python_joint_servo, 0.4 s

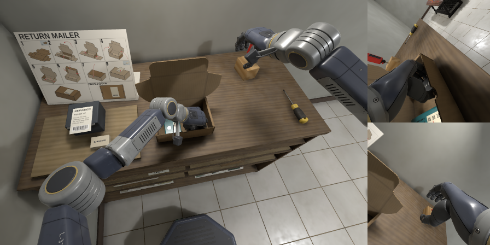R joints 45 84 -73 83 50 -58 34, 678 -227 1107, 34 -1 -94, 93 11 34, 52, tips 15 14 124, 21 80 125, 4 81 125, -12 81 122, -28 83 109. L joints 9 67 -84 50 98 -50 -66, 580 -59 843, 18 -3 -98, 3 100 -2, 35, tips 15 -20 124, 20 -71 125, 4 -70 125, -12 -69 122, -27 -66 109. Torso joints 594. Base. Camera 260 64 1473, 48 -11 -87, -19 -98 2
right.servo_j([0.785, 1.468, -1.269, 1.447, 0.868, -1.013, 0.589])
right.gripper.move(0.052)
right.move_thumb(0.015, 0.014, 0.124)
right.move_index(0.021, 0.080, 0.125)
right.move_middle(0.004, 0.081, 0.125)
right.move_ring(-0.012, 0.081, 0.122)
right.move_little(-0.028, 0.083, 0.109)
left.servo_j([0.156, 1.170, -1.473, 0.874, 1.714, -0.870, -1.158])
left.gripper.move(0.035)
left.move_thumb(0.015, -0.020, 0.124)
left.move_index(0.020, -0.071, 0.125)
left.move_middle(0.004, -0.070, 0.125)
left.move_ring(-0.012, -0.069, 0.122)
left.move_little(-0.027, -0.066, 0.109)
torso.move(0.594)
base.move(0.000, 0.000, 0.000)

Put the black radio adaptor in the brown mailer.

right.servo_j([0.786, 1.469, -1.268, 1.448, 0.868, -1.014, 0.590])
right.move_thumb(0.015, 0.013, 0.124)
right.move_index(0.021, 0.081, 0.125)
left.servo_j([0.157, 1.167, -1.472, 0.872, 1.716, -0.872, -1.162])
left.gripper.move(0.045)
left.move_thumb(0.015, -0.014, 0.124)
left.move_index(0.020, -0.076, 0.125)
left.move_middle(0.004, -0.075, 0.125)
left.move_ring(-0.012, -0.074, 0.122)
left.move_little(-0.027, -0.073, 0.109)
